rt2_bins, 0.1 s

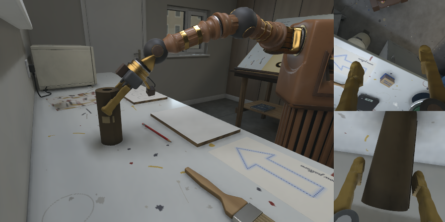R 520 -803 1022, 36 -61 -71, 86 51 0, 85. L 426 -59 1168, 0 0 -100, 0 100 0, 100. Camera 1006 -519 1197, -92 -20 -34, -22 98 1

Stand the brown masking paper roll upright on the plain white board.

0 128 128 128 130 128 128 118 128 128 128 128 128 128 0
